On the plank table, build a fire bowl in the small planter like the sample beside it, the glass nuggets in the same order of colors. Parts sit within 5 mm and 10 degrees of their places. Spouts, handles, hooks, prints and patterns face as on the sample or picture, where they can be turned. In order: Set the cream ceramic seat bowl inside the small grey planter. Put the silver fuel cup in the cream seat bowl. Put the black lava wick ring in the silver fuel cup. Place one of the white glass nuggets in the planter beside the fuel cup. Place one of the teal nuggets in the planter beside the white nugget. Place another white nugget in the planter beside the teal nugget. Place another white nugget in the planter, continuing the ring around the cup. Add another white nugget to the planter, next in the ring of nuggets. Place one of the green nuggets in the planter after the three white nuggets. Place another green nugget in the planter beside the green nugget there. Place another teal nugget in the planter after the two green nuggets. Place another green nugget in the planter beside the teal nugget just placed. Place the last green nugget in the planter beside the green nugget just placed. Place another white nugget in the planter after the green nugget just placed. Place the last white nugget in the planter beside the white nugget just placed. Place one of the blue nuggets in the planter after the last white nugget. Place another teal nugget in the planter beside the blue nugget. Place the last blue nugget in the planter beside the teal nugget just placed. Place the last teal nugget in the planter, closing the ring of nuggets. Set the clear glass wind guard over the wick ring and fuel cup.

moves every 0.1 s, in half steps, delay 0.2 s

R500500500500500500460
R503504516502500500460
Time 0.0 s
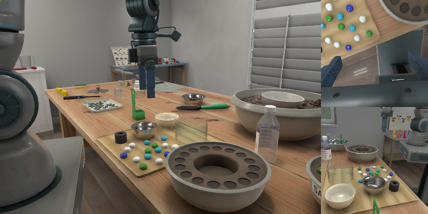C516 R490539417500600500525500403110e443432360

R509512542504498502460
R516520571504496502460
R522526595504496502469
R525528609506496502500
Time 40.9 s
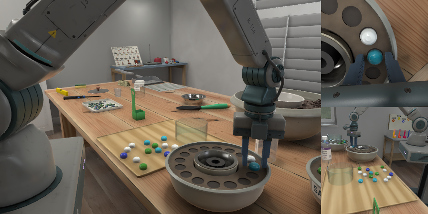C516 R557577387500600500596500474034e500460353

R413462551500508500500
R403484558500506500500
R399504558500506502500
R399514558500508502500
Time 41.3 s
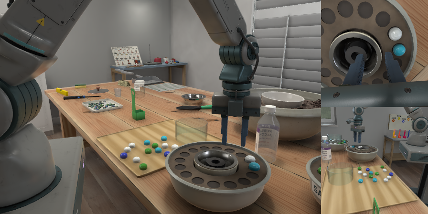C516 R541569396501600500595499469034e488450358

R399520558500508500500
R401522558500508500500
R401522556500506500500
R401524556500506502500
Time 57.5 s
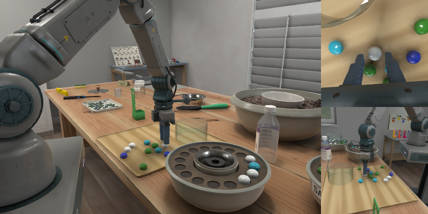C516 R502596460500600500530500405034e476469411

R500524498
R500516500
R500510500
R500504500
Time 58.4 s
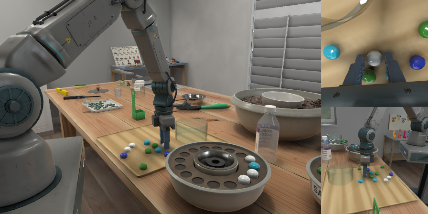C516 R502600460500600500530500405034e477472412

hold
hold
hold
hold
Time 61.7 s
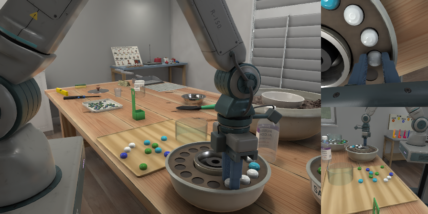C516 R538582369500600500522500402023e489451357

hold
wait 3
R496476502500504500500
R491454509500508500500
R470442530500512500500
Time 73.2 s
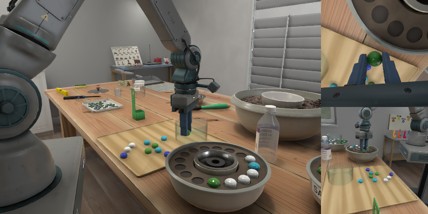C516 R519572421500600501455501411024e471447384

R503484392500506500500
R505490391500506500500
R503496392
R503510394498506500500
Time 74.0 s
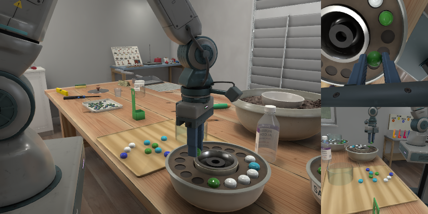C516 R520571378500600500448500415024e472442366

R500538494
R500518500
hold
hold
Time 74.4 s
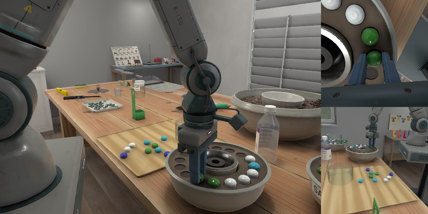C516 R520582374500600500447500415024e479446367

R500502500500502500500
hold
hold
R500502500500500500510
hold
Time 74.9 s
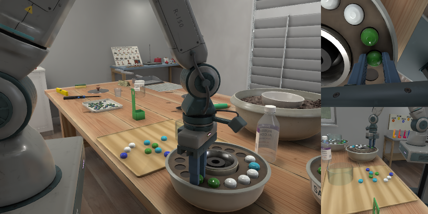C516 R520582374500600500446500416024e479446367

hold
hold
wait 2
R500474504
R497450512
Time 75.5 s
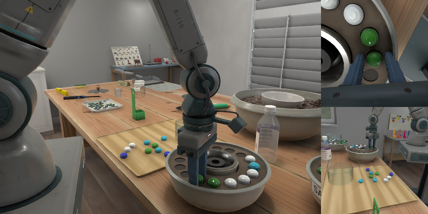C516 R520582374500600500446500416034e480446367

R487442543
R475454576
R468476600
R466496606
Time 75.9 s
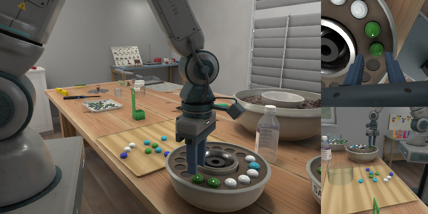C516 R519574377500600500446500416034e472442367

R467512608
R465518608
R465520608
R465520608
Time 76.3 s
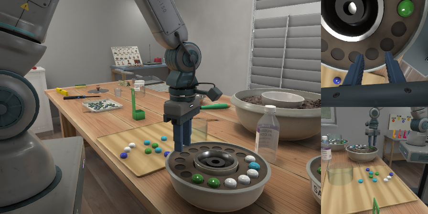C516 R513572399500600500446500416034e467442376

R465522608
R464522606e497528556
R466526606
R468534602
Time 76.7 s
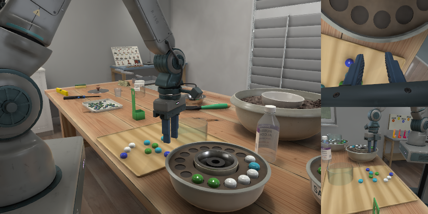C516 R505577421500600499446499416034e465447389

R468548598
R473560586
R481566557
R490562531
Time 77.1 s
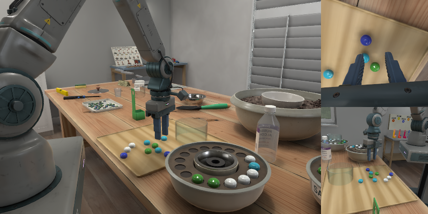C516 R499584442500600499446499416034e465455402

R497540510
hold
hold
hold
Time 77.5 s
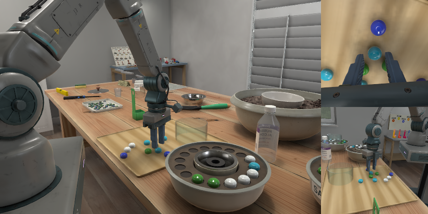C516 R496596451500600499446499416034e466464412

R500512500
R500522500
R500524500
R500516500
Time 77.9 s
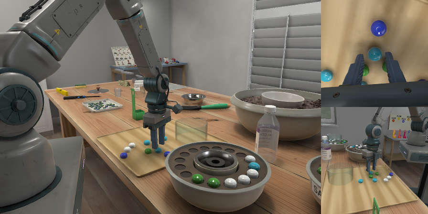C516 R496597451500600500446500416034e467464412

R500508498
R500504498
hold
hold
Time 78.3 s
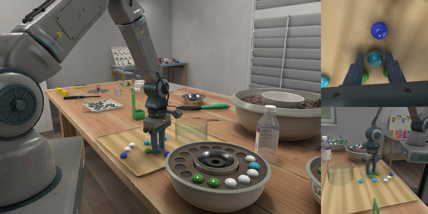C516 R496600451500600500446500416034e468467414

R500500500500500500466
hold
hold
hold
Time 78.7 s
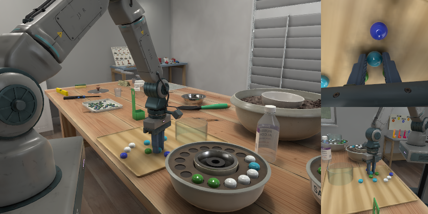C516 R496600451500600500446500416024e468467414

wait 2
R500474498500502500500
R502446492500506500500
R508424469500508500500
R517420443500510500500
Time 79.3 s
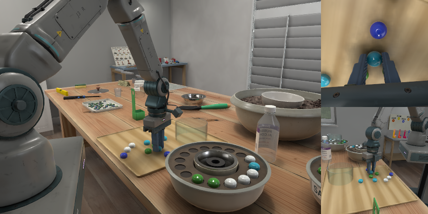C516 R496595450500600500445500417024e466463411

R523428418500510500500
R524442404500512500500
R528458396500512500500
R529466392498512502500
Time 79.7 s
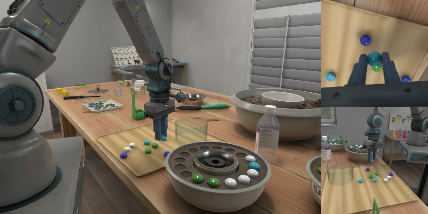C516 R500581435500600500439501421024e464451398

R529472392498510502500
R529478392500510500500
R529480390500512498500
R529482388498512500500
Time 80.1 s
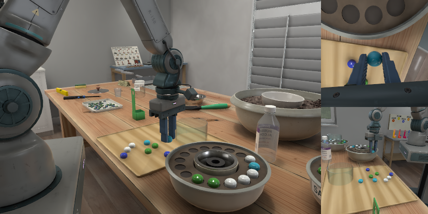C516 R506575413500600500433500426024e465444384

R529486388498512500500
R529498392500512500500
R524522408500510500500
R518546431498510500500
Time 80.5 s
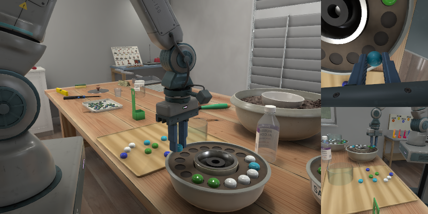C516 R512572390500600500427500432024e466440373

R512550463498506500500
R505538488
R500520498
hold
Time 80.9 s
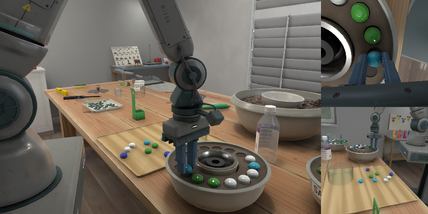C516 R515581380500600500424500436024e475444372

hold
hold
R500500500500500500510
hold
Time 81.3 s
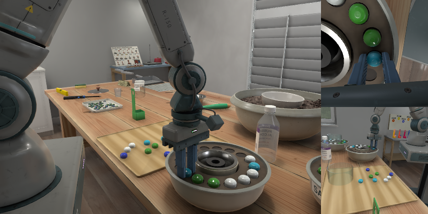C516 R514582381500600500424500435024e475445372

hold
hold
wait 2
R498478504500494500500
R495458512500486500500
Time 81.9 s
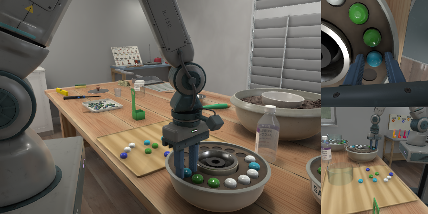C516 R514582381500600500424500435034e475445372

R482454541500476500500
R472466570500468500500
R463486590500464500500
R462502597500464500500
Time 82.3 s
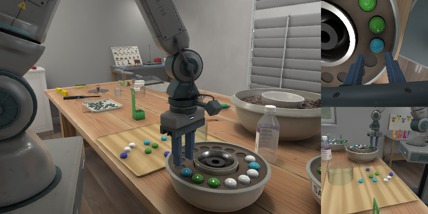C516 R512575386500600500432500427034e469442371

R460512597500464500500
R460516599500464500500
R460516597500464500500
R460516597500464502500
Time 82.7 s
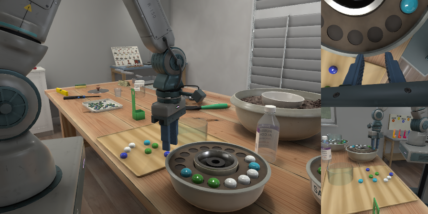C516 R503575408500600500456500410034e465443381

R460516597502464502500
R460518597502464500500
R462524595500464500500
R462532593500466500500
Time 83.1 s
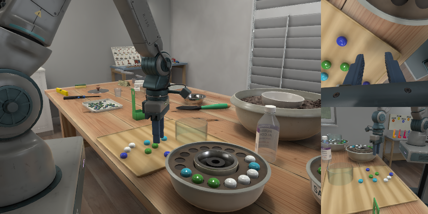C516 R495579428500600500481500402034e464447391

R465546584502466500500
R470558574502464500500
R481562549500468500500
R489558525500474500500
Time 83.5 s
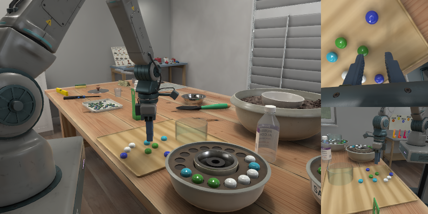C516 R488588446500600500506500400034e465456404

R496536506502484500500
hold
hold
R500498500500500500500
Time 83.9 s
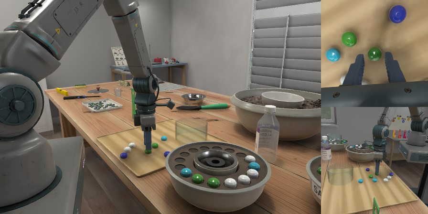C516 R487596449500600500519500402034e467461409

hold
R500502500
R500510498
R500520500
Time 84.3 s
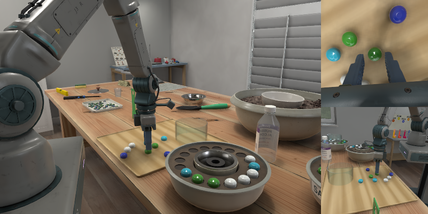C516 R487596449500600500519500402034e467462409

R500522500
R500518500
R500510500
hold
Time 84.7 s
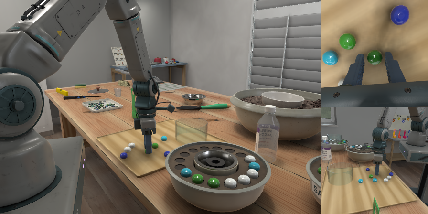C516 R487600449500600500519500402034e468464411

hold
hold
R500500498500500500466
hold
hold
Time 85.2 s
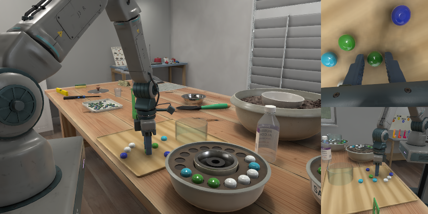C516 R487601449500600500519500402034e468465411

hold
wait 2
R500482500500496500500
R502464498500488500500
R507446484500478500500
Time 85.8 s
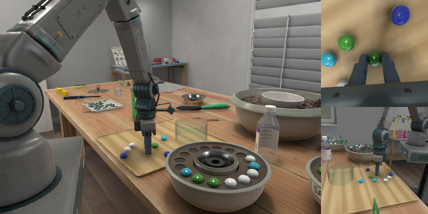C516 R487600449500600500519500402023e468464411

R512438469500468500500
R521438453500462500500
R524448438500460500500
R530458430500462500500
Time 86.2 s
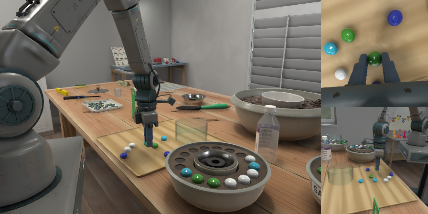C516 R488589445500600500536500407023e468455400

R532466426498462500500
R531472424498462500500
R531476424500460500500
R533476422500460500500
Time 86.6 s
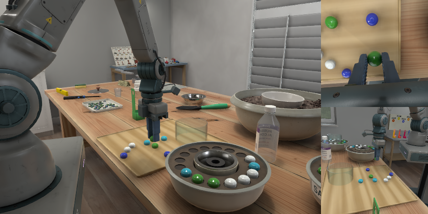C516 R494582433500600500558500418023e470449390

R533478422500462500500
R531480422498462500500
R531480422498462500500
R533480422500462500500
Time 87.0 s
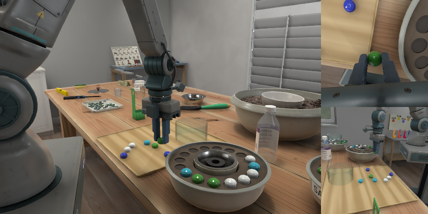C516 R500577417500600500578500438023e472445376

R533486420500462500500
R533498422500460500500
R530514428500462500500e523506454
R521532451500466500500e536516472
